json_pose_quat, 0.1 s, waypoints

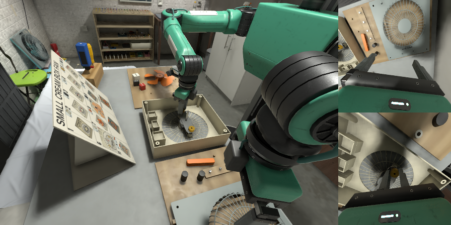R 548 -38 854, 0 0 -100, -85 -53 0, 25. L 687 351 1015, 0 1 -100, 57 82 1, 110. Base. Camera 874 393 1302, -39 -64 -66, -89 45 8
{"right": {"position": [0.548, -0.038, 0.854], "rotation": [0.000, 0.874, -0.486, 0.001], "gripper": 0.025}, "left": {"position": [0.687, 0.351, 1.015], "rotation": [0.002, -0.298, -0.954, -0.004], "gripper": 0.110}, "base": [0.000, 0.000, 0.000]}

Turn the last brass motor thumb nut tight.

{"right": {"rotation": [0.001, 0.798, -0.603, 0.001], "gripper": 0.035}, "left": {"rotation": [0.002, -0.295, -0.956, -0.004]}}
